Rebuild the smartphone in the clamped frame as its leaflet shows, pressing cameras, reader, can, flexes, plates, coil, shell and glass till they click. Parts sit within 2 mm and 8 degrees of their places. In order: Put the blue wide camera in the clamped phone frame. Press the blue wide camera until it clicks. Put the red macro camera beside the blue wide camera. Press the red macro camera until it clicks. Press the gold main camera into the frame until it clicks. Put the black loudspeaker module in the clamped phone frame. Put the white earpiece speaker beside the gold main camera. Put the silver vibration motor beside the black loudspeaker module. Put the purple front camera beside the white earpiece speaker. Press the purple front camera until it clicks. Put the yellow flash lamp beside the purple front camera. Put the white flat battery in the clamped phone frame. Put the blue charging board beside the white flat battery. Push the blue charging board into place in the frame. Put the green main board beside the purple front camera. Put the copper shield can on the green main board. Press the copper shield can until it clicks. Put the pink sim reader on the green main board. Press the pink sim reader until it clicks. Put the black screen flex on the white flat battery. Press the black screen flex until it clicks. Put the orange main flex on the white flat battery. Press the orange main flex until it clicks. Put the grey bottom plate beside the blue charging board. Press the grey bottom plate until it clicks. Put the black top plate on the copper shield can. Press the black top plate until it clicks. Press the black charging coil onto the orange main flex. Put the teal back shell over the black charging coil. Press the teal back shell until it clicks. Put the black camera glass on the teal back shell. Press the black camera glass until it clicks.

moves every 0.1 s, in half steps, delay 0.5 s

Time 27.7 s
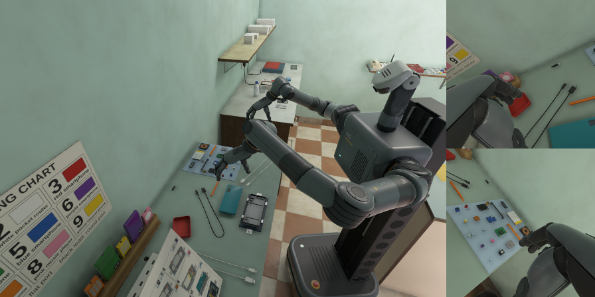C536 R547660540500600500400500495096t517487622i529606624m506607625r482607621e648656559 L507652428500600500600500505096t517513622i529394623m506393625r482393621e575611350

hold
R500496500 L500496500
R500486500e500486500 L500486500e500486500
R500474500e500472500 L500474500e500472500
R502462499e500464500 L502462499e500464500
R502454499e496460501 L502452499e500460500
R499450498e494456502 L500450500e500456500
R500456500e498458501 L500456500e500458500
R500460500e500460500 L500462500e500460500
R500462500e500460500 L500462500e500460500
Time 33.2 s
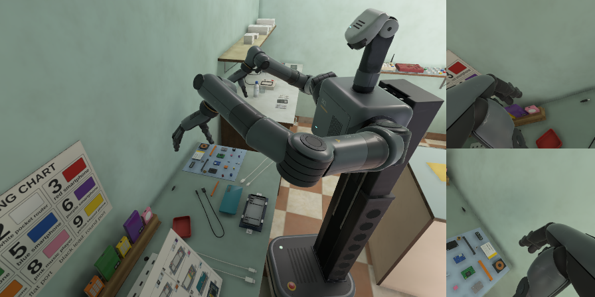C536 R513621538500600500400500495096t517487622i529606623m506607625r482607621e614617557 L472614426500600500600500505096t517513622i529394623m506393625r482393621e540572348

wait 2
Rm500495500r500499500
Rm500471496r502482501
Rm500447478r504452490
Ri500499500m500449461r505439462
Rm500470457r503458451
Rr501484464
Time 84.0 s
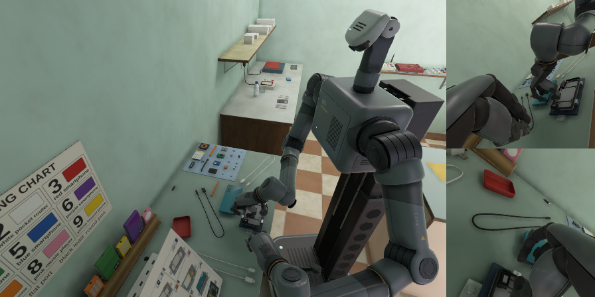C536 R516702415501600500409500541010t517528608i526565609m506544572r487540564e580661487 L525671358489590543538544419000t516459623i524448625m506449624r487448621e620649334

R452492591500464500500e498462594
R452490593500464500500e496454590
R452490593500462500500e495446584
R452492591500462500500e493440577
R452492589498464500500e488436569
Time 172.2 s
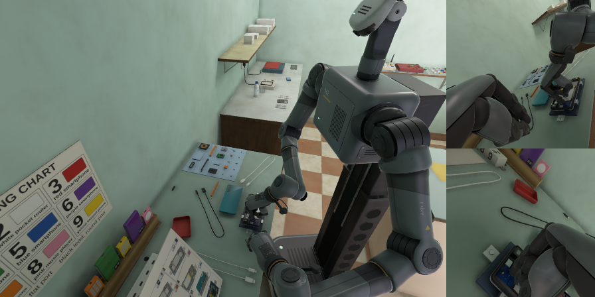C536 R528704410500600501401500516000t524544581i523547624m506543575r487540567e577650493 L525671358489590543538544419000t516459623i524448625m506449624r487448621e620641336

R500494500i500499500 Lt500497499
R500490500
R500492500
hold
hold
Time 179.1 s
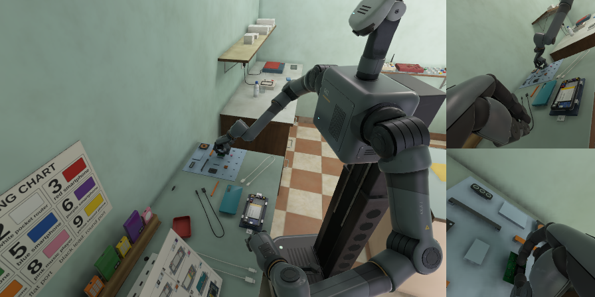C536 R495703521502600501412501547004t517531608i525559609m506544569r487540561e591622549 L525671359490590543538543419000t516459623i524448625m506449624r487448621e620641336

R548498403506500500500e495544456
R548496403506500500500m500501499r500501499e495544450
R550498403506500500500e495544446
R550498403506500500500e492544440
R548498405504500500500e492542436
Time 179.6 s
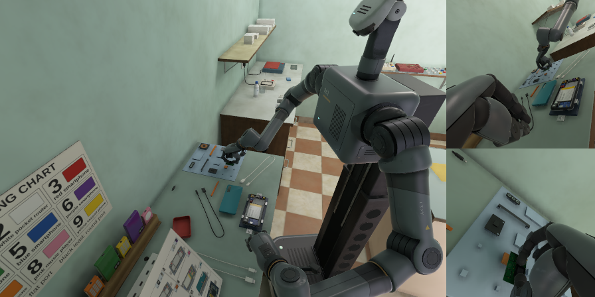C536 R509701495502600506412499547004t517531608i525559609m506544565r487541558e592632541 L525671358490590543538543419000t516459623i524448625m506449624r487448621e620641336

R548498403504500500500e494538430
R548498403506500500500e493534426
R548498405506500500500e493530422
R544500411504498500500e495526426 Li500503499
R539502423504498500500e498520432
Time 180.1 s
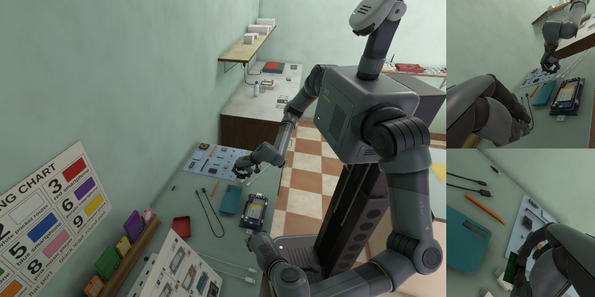C536 R521701470502599511412496547004t517531608i525559609m506545564r486542557e590642529 L525671358490590543538543419000t516459623i524448625m506449624r487448621e620641336

R528506444e499512448
R516514469
R507516488
hold
R500502500
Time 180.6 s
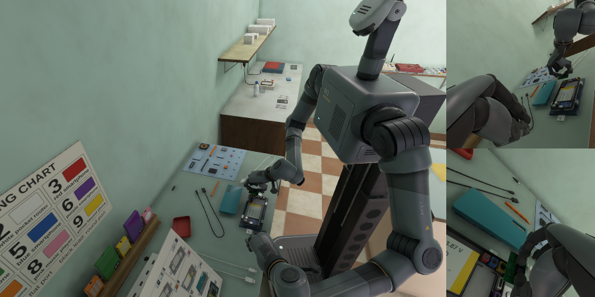C536 R534700444501599516412493547004t517531608i525559609m506545564r486542557e589651509 L525671358490590543538544419000t516459623i524448625m506449624r487448621e620641336

hold
hold
R498504502502502500500
R496508504504502500500
R496510504504502500500
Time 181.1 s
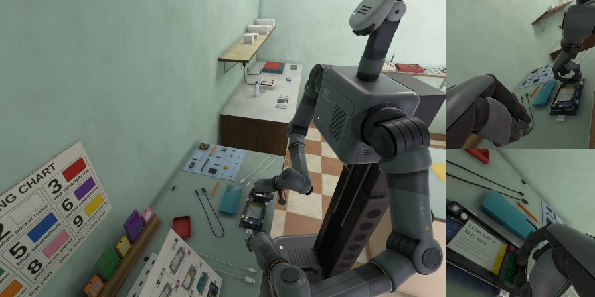C536 R538703436501598517412493546004t517531608i525559609m506545564r486542557e589653501 L525671358490590543538543419000t516459623i524448625m506449624r487448621e620641336

R498510502
R500508500
hold
R502502500
R502504500
hold
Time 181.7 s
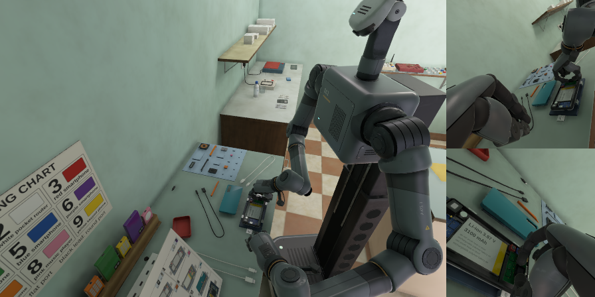C536 R538704437502598519412492547004t517531608i525559609m506545564r486542557e589653500 L525671358490590543538544419000t516459623i524448625m506449624r487448621e620641336

R500502498
R500500496
R502500496
R502500498500500498500
R500500498
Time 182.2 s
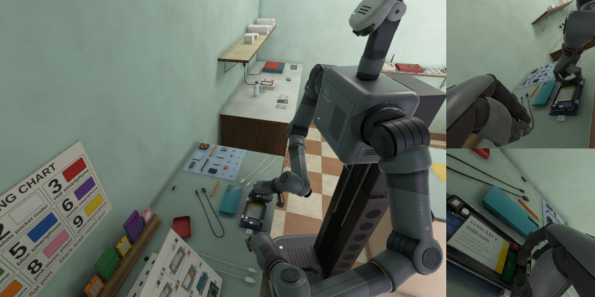C536 R538706436502598520412492547004t517531608i525559609m506545564r486542557e589653500 L525671358490590543538544419000t516459623i524448625m506449624r487448621e620641336

R500498498502500498500
hold
R500500500500500500500
hold
hold
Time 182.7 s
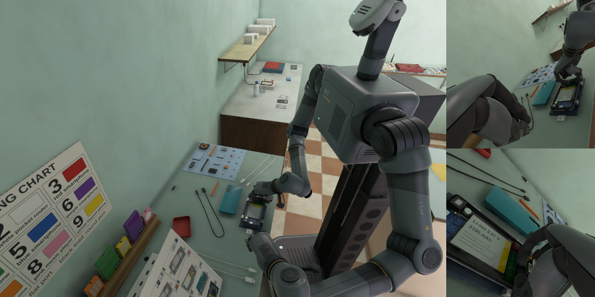C536 R538706436503598520412493548004t517532608i525560609m506545564r486542557e589653499 L525671358490590543538544419000t516459623i524448625m506449624r487448621e620641336

Rt502505498i500495498
Rt501502499i500498499
Rt500499500i500501500
Rt500498500i500502500
Rt500497500i500503500
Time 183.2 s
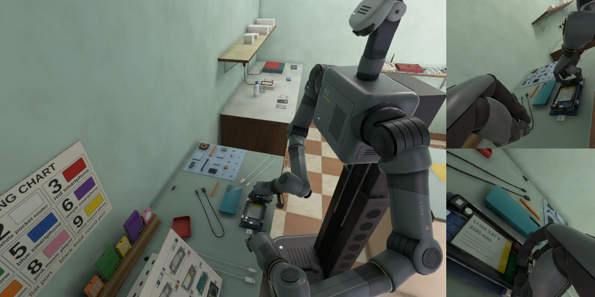C536 R538706436503598520412493547004t517532608i525559609m506545564r486542557e589653499 L525671358490590543538544419000t516459623i524448625m506449624r487448621e620641336

Rt500499500m500499504r500499503
R500498500m500500506r500499505
R500492500m500500506r500499505
R500488500m500500506r500499506
R500492500m500500505r500499505
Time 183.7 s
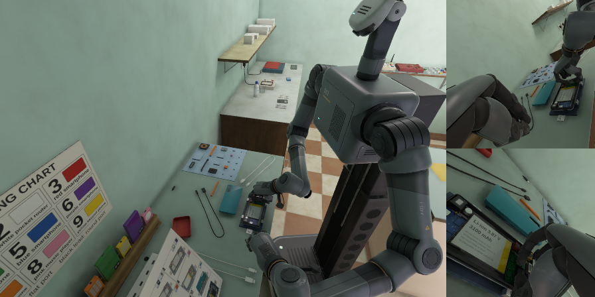C536 R538706436503598520412493547006t517530607i525561609m506545564r486542557e589653499 L525671358490590543538544419000t516459623i524448625m506449624r487448621e620641336

Rm500500504
Rr500500502
hold
R500498500t500497500i500503500
R498490504
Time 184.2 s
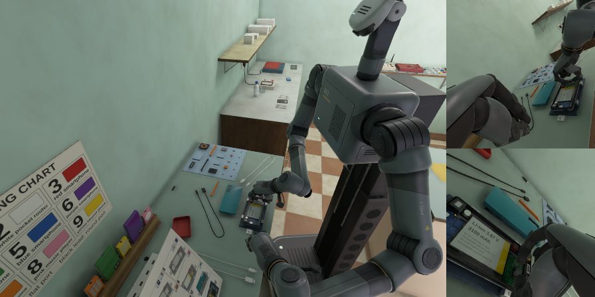C536 R538704436503598520412493547007t517530607i525563609m506544572r487541564e589653499 L525671358490590543538544419000t516459623i524448625m506449624r487448621e620641336

R495480510
R484482529498500500500
R469490550494500500500e493488551
R456498571494498500500
R449502583492498501500
R448502590492498503500
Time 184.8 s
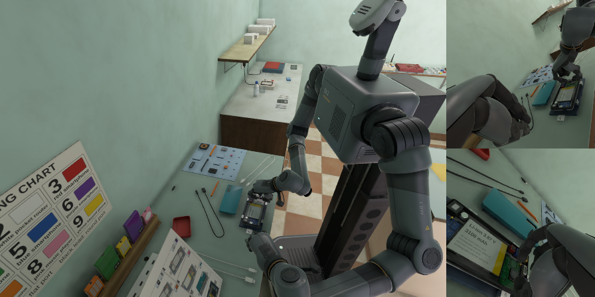C536 R538703436503598520412493547011t517527607i526565609m506544575r487540567e588653499 L525671358490590543538544419000t516459623i524448625m506449624r487448621e620641336

R446500590492498503500e501468574
R446502590492500501500e499464570
R446502590492500501500e502464564
R446502590492498503500e506462558
R446502588492498503500e503460554
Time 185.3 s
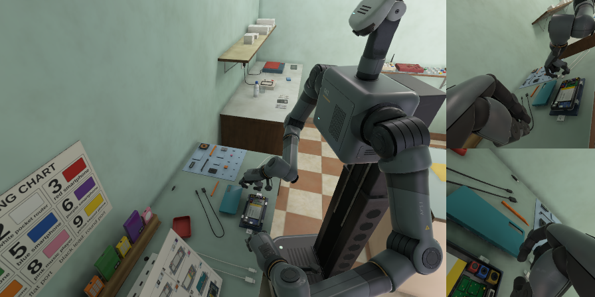C536 R525701456502599514412495547011t517527607i526565609m506544575r487540567e588648517 L525671358490590543538544419000t516459623i524448625m506449624r487448621e620641336

R448502588494498502500e501460548
R450502587494500502500
R455504577494500500500
R462508561494498500500
R476514538
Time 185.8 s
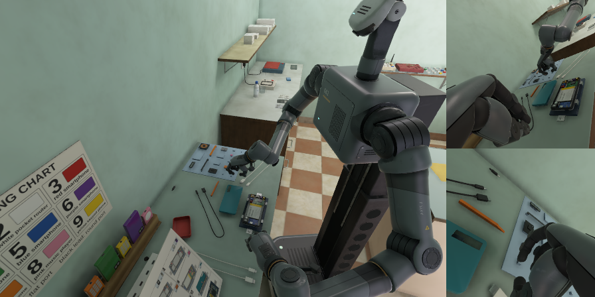C536 R512702478501600507411498546011t517527607i526565609m506544575r487540567e589640532 L525671358490590543538544419000t516459623i524448625m506449624r487448621e620641336

R489516519
R498512506
hold
hold
hold
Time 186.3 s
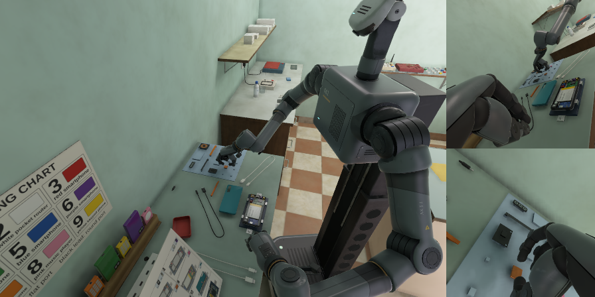C536 R499703498501600501411500545011t517527607i526566609m506544575r487540567e589631542 L525671358490590543538544419000t516459623i524448625m506449624r487448621e620641336

R500506500
R500514500
R500516500
R500514500
R500510500
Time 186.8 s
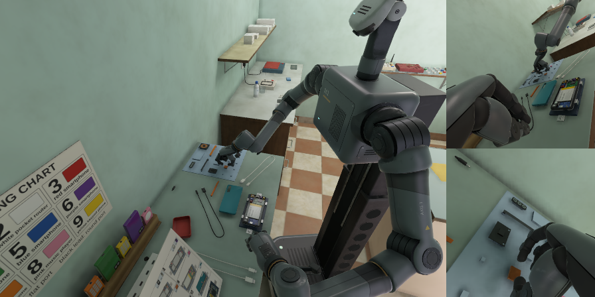C536 R499705499500600501411500545011t517527607i526566609m506544575r487540567e589631542 L525671358490590543538544419000t516459623i524448625m506449624r487448621e620641336

hold
hold
hold
Rt501505500i500495499
hold
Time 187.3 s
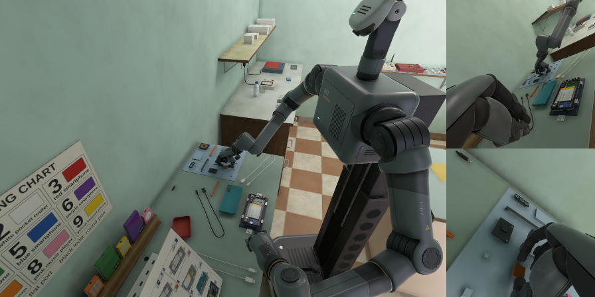C536 R499709499500600501411500545011t517527607i526566609m506544575r487540567e589632541 L525671358490590543538544419000t516459623i524448625m506449624r487448621e620641336

Ri499495500
Rt500502500i500495500
R500500502500502500500t500499499i500499499
Rt501501498i500497498m500500498r500500498
Rt501504497i500496497m500500497r500500497
Rm500500497r500500497
R500494498t501506498i500494497m500500497r500500497
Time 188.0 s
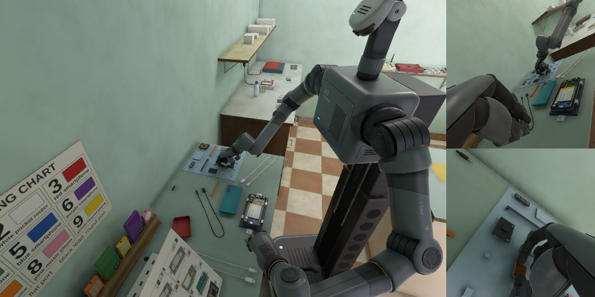C536 R499709499500600501411500545005t517531608i525561609m506544575r487540567e589632540 L525671358490590543538544419000t516459623i524448625m506449624r487448621e620641336

R500482498m500500497r500500497e497490510
R507472490m500500497r500500497
R520470471m500500497r500500497
R535476446
R547488425502500500500m500500497r500501497
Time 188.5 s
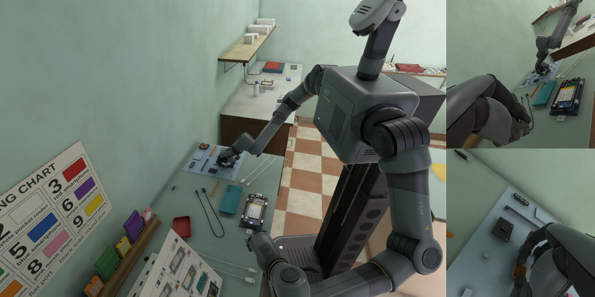C536 R499709500500600501411500545006t517530607i525560609m506544572r487541564e589632540 L525671358490590543538544419000t516459623i524448625m506449624r487448621e620641336

R553496414e504530468
R554498410504500502500m500500497e502532462
R554498408m500501498r500501499e503536456
R556500410502500500500e503538452
R556500410502498500500e503536448
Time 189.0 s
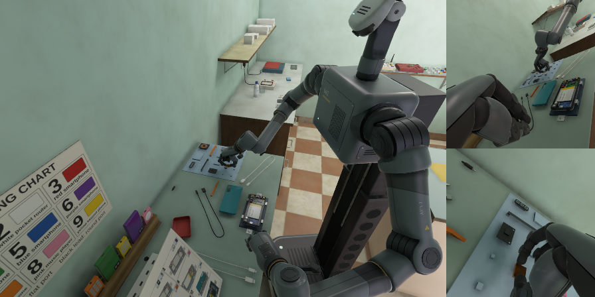C536 R503703493500600501411500545006t517530607i525560608m506544567r487541559e590632541 L525671359490590543538543419000t516459623i524448625m506449624r487448621e620641336

R554498410502498500500e502534442
R554498410504500500500e500532438
R554498410e500530434
R551500419502500500500e504526438
R544502431e505520446
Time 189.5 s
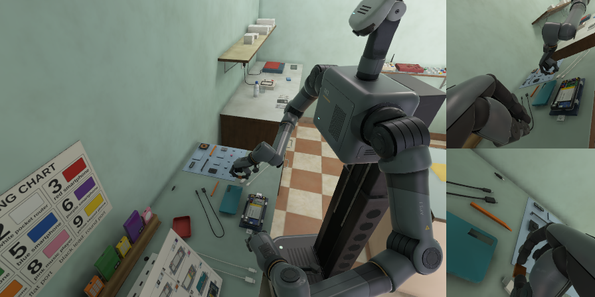C536 R518702468499600504411498545006t517530607i525560608m506545564r487542557e591642530 L525671358490590543538543419000t516459623i524448625m506449624r487448621e620641336

R533508450e503512458
R518516473
R507516490
R502508498
hold
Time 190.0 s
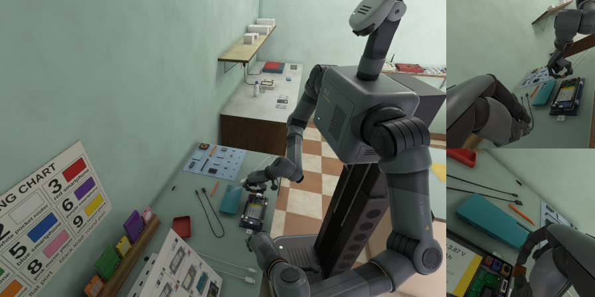C536 R533702444499600507411496545006t517530607i525560608m506545564r486542557e592650512 L525671358490590543538543419000t516459623i524448625m506449624r487448621e620641336

hold
R500506500500502500500
R500512500498506500500
R500510500
R500506500
